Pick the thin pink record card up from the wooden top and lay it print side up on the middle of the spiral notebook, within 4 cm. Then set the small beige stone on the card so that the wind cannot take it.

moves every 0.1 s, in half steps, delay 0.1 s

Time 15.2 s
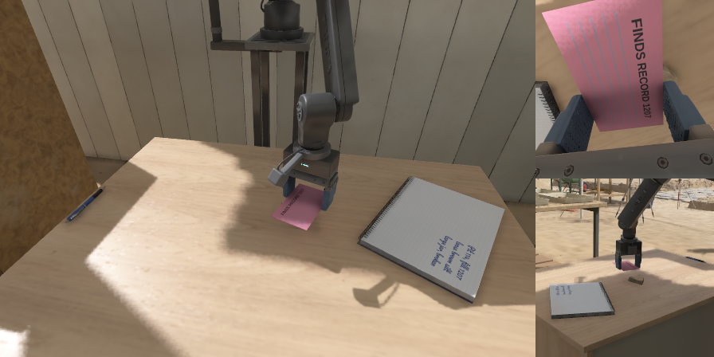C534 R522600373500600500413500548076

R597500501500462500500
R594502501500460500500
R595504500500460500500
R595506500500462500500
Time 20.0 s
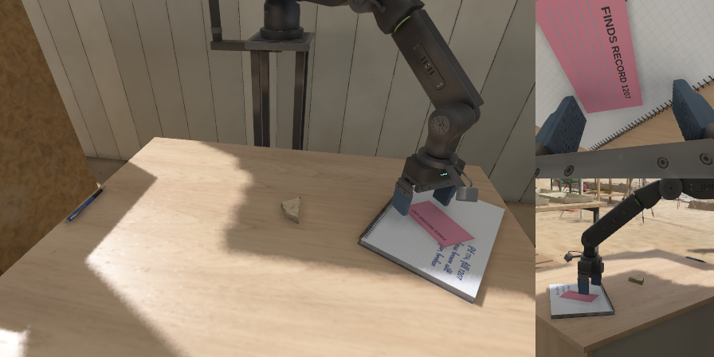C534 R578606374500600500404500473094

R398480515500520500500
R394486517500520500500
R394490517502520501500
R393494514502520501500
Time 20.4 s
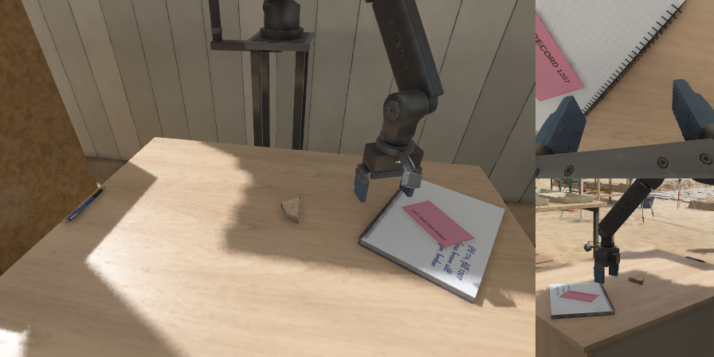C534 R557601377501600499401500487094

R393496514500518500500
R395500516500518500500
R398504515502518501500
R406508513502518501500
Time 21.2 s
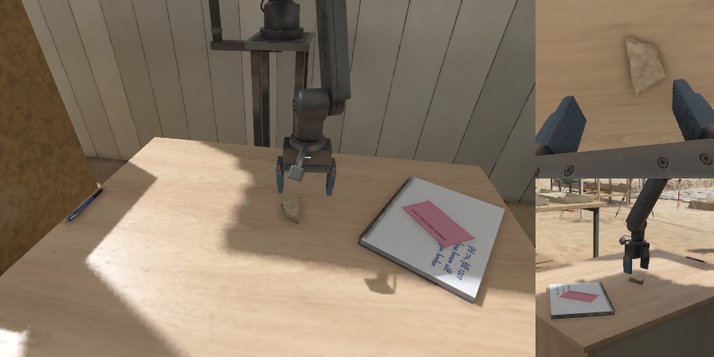C534 R517602383501600499401501512094

R475520503500502500500
hold
hold
R500500500
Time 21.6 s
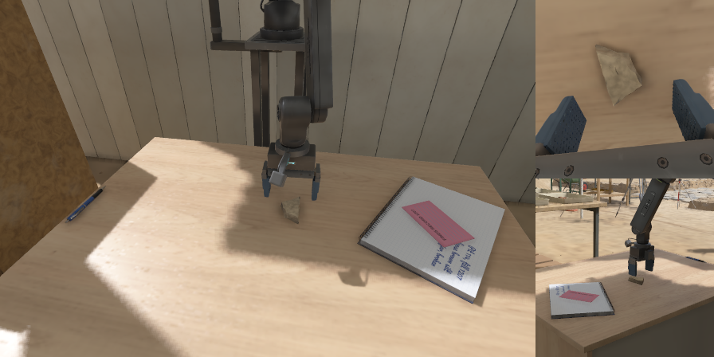C534 R511606384500600499401500514094

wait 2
R501514498497500501500
R500530496492502502500
R500538496487502501500
R500538496487500501500
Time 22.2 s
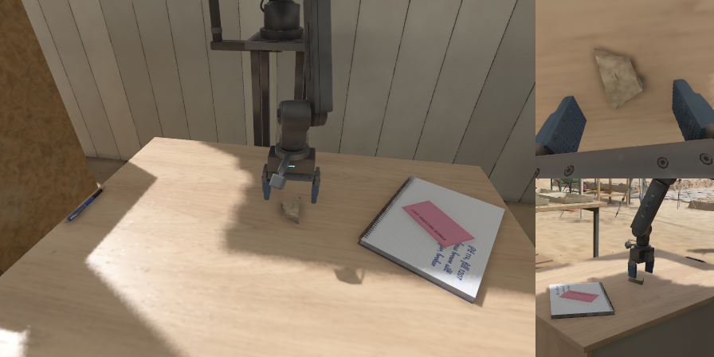C534 R511609384500600497401500515094

R500532496
R499522497
R499510497
R500504500
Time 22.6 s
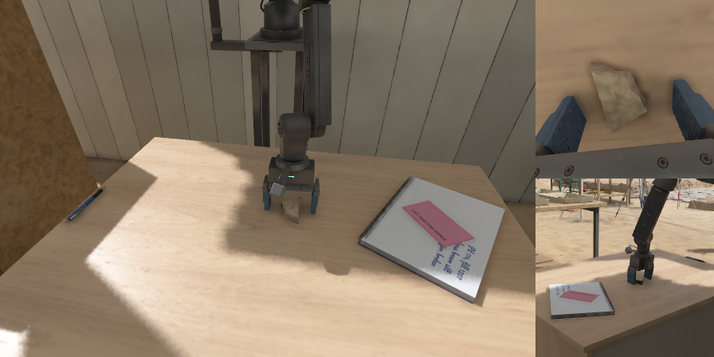C534 R512615383499600491401500515094

hold
R500500500500500500460
R500500500500500500460
R500500500500500500460
hold
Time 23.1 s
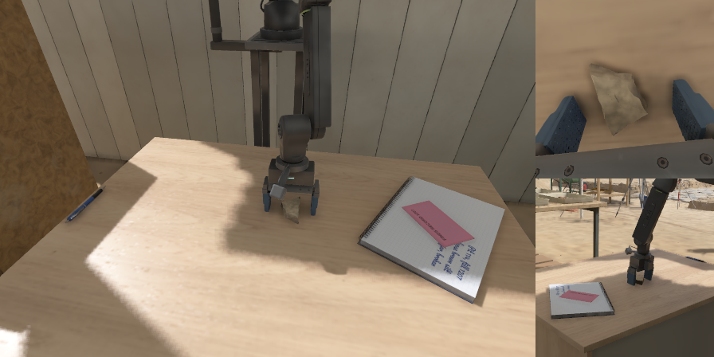C534 R511616383499600491401500515094

R500500500500500500460
R500500500500500500460
R500500500500500500460
R500500500500500500467
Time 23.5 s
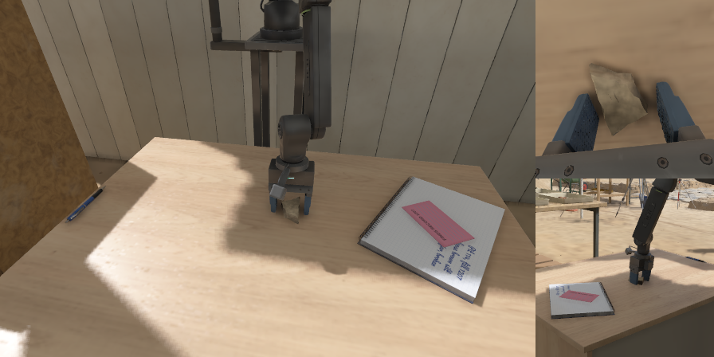C534 R512616383499600491401500515059

hold
hold
hold
hold
R504484498
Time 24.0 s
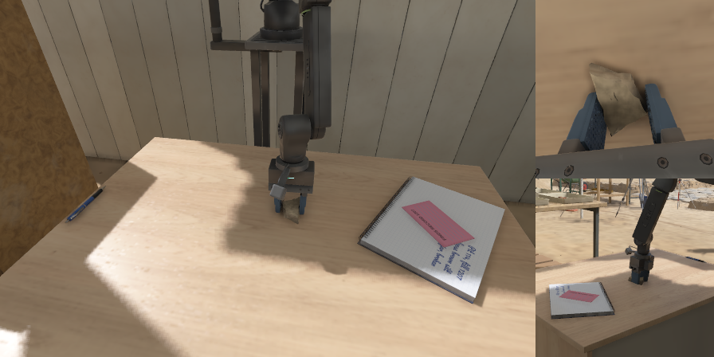C534 R511616383499600491401500515043

R511466498
R530452493500498500500
R553446491500494500500
R578448486500490500500
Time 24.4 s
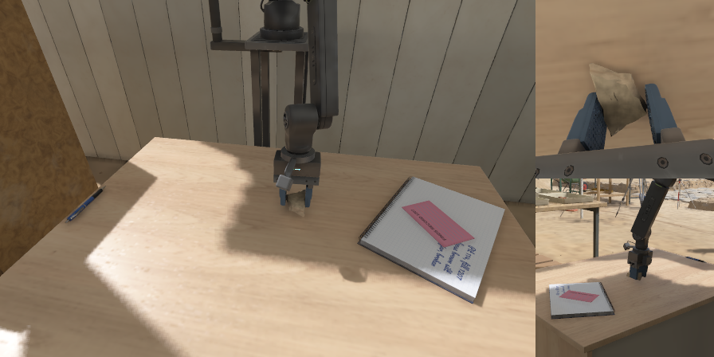C534 R516609382499600491401500514043

R596458483500488500500
R606468483500488500500
R610476481500486500500
R610486481500486500500
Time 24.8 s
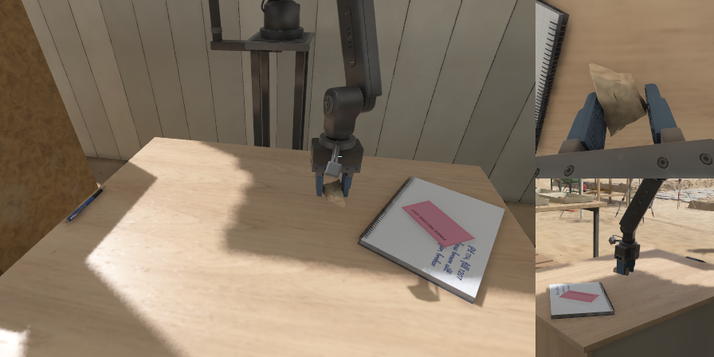C534 R536600379499600491400500505043

R610492481500488500500
R610498481501488498500
R610504481501488498500
R610510481498488499500
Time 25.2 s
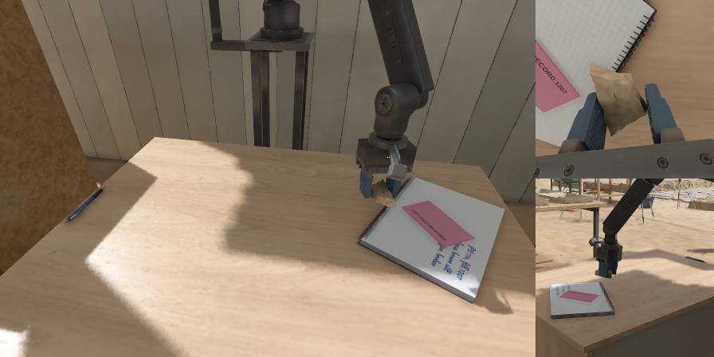C534 R559599374500600492400500496043

R605516482498488499500
R591524485500488500500
R574528486500492500500
R553528489498496499500
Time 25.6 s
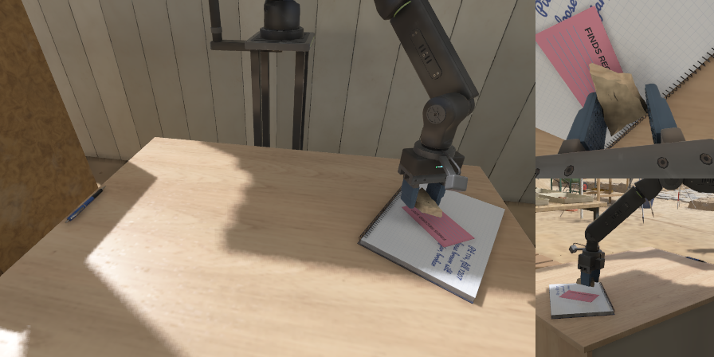C534 R579603371501600492401500487043

R535526494
R518524497
R509522497
hold
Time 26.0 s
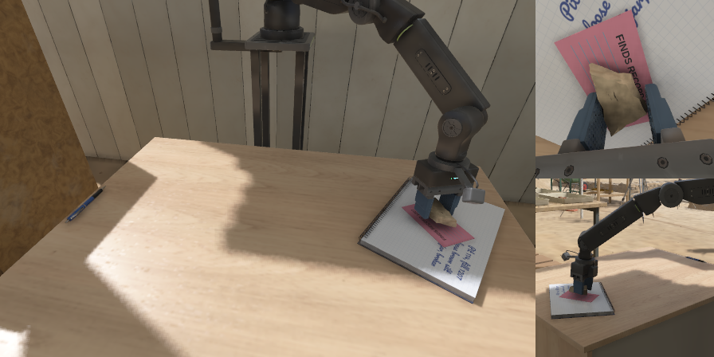C534 R586609370501600491401500487043

hold
R500500500
hold
hold
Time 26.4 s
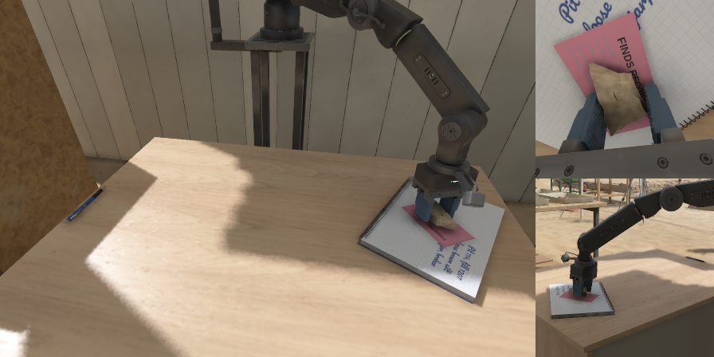C534 R586610370501600491401500487043

R500500500
R500504500
R500508500
R500510500
R501508498
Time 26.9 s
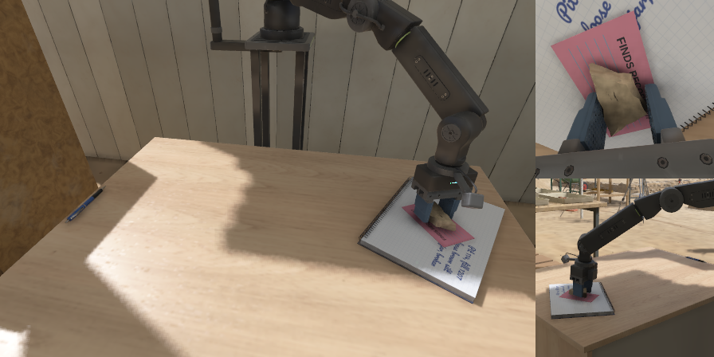C534 R586611370501600491401500487043

R500510500
R500510500
R500500500
R499500502
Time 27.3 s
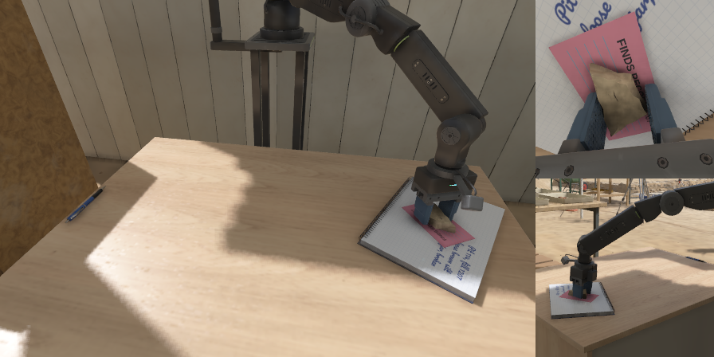C534 R586612369501600491401500486043

hold
hold
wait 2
R500500500500500500526
hold
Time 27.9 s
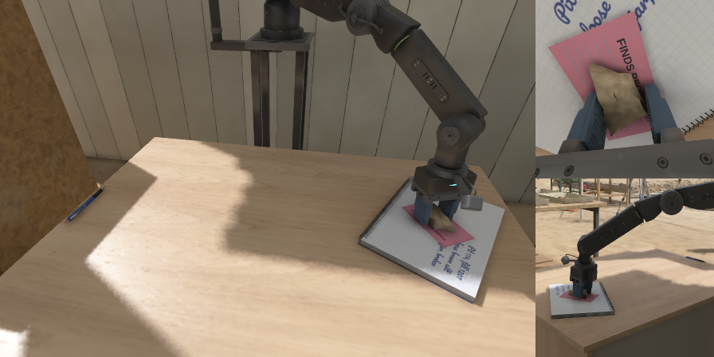C534 R586612370501600491401500487043

hold
hold
hold
hold
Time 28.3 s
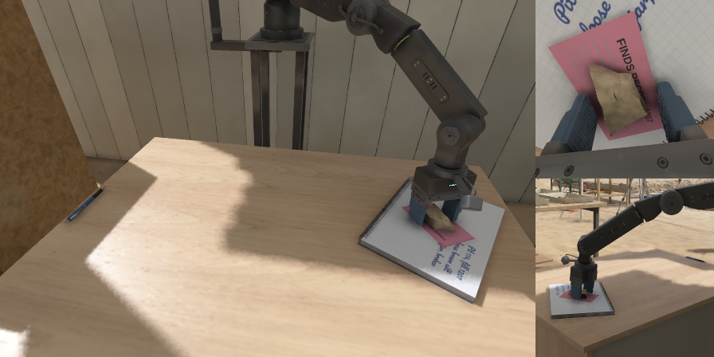C534 R586612370501600491401500487069

hold
hold
R500478500500500500525
R499456502
R499432502
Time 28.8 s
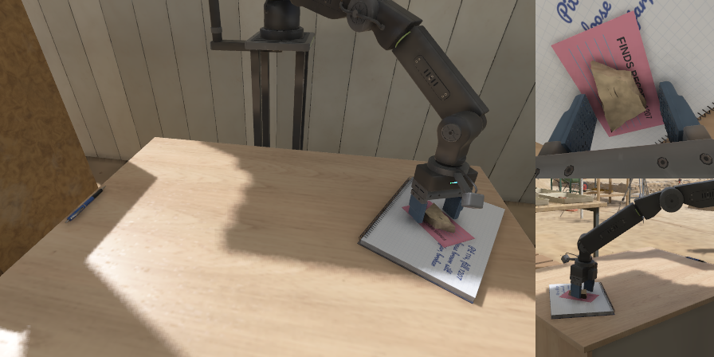C534 R586609370501600491401500487069

R499420502
R501414503
R500422504
R501438503
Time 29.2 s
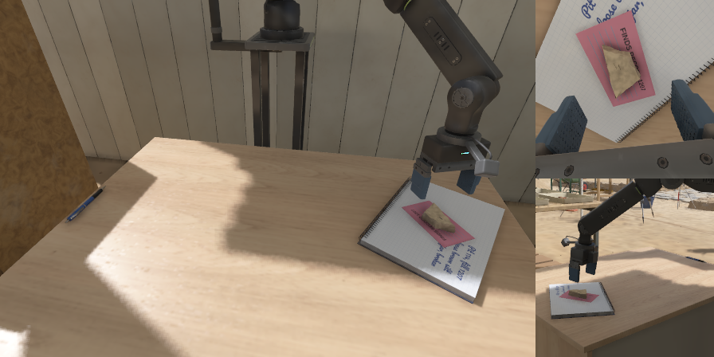C534 R586593370501600491401500487094

R499452502
R499474502
R500490500
hold
